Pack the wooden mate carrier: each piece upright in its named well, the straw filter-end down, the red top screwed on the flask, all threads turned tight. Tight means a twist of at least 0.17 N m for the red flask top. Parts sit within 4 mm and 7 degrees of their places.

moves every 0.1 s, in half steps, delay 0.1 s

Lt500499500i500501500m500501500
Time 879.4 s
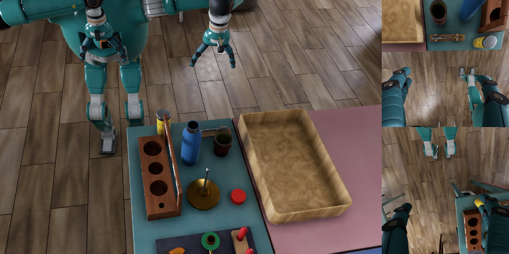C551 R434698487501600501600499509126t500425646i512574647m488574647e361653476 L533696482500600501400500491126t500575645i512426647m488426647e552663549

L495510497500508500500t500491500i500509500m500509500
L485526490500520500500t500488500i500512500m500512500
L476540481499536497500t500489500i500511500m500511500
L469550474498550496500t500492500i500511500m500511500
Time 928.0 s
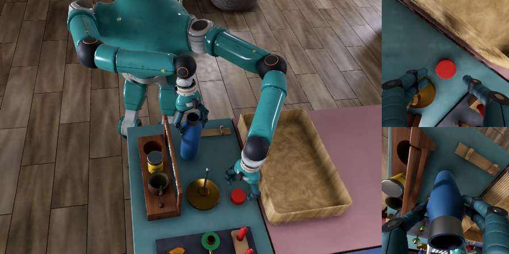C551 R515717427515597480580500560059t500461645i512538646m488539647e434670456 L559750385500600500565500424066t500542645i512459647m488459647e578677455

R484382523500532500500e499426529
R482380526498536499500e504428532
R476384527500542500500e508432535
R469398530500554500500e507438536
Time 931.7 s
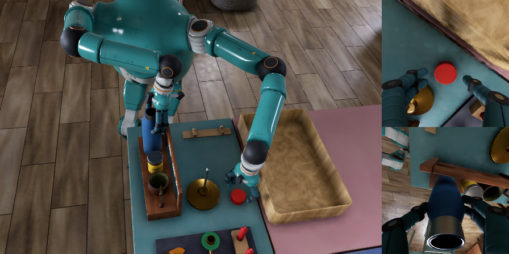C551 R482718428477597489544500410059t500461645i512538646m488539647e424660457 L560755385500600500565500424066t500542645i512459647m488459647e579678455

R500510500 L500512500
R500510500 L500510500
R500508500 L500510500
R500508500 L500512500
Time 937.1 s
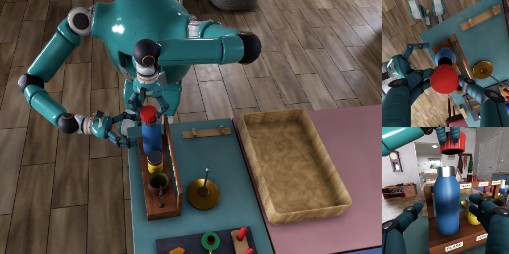C551 R467730428600500493493500400086t500449645i512552647m488552647e357738487 L480700423500600500595500467042t500530645i512471646m488469647e550651447

R556500493t500501500i500495500m500495500
R548500494i500495500m500495500
R531500497i500495500m500495500e517494483
R516502499t500502500i500495500m500495500
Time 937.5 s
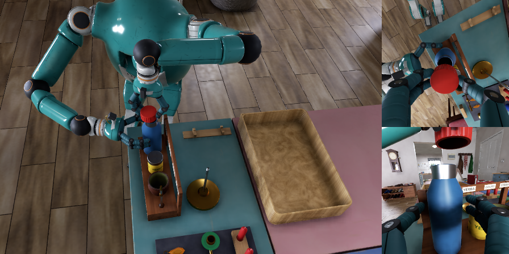C551 R478730427600500493493500400077t500452646i512546647m488547647e364739481 L480700423500600500594500467042t500530645i512471646m488469647e550651447

Rt500503500i500495500m500495500
Rt500504500i500495500m500495500
Rt500503500i500495500m500495500
Rt500504500i500495500m500495500 L500500500
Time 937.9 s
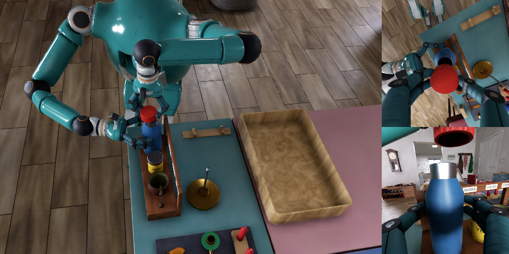C551 R479730427600500493493500400069t500455646i512540647m488541647e365738480 L480700423500600500594500467042t500530645i512471646m488469647e550651447

Rt500505500i500499500m500495500
Rt500505500i500501500m500499500
Ri500496500m500497500
Rt500513498i500487498m500489498
Rt500522496i500480497m500481497
Rt500524495i500480496m500480496
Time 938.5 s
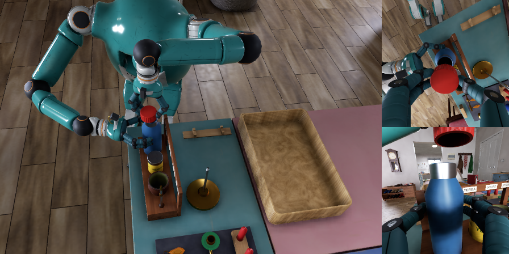C551 R479730427600500493493500400062t500459645i512538646m488538647e365738480 L480700423500600500594500467042t500530645i512471646m488469647e550651447

Rt500526494i500479496m500479496 L501504503
Ri500479496 L501506506
L503508507
L503508507
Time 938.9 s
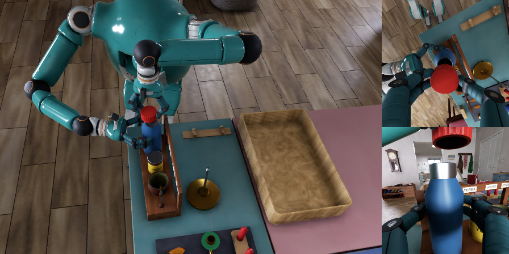C551 R479730427600500493493500400061t500460645i512538646m488538646e365738480 L481701424500600500594500467042t500530645i512471646m488469647e551651447

L503508507
L503508507
L503506507
L501506506
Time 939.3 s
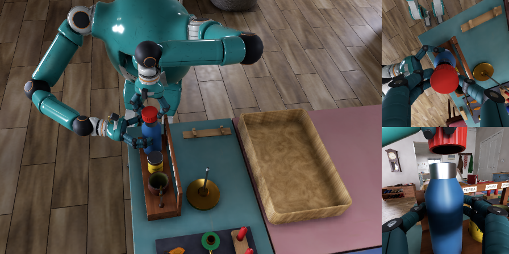C551 R479730427600500493493500400061t500460645i512538646m488538646e365738480 L481703425500600500594500467042t500530645i512471646m488469647e552651447

L501508506
L503508507
L503506507
L503508507
